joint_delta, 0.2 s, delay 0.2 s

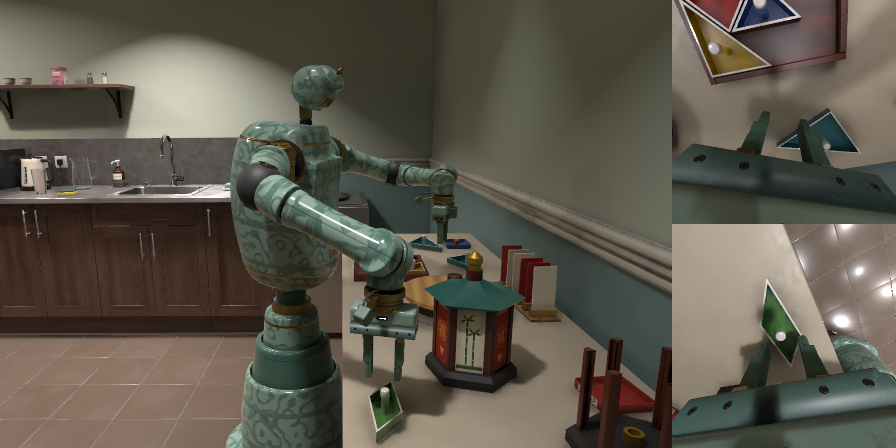R joints 93 77 -109 67 -105 82 -125, 415 -622 85, 0 0 -100, -100 0 0, 40. L joints 68 53 -68 107 -144 114 2, 454 274 116, -1 1 -100, 17 98 0, 40. Torso joints 348. Base. Camera 554 -1399 509, -27 94 -20, 96 27 -1

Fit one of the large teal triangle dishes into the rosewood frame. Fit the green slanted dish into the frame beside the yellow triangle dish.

R500500500499500500500500 L496482543325492488613500 B500500500
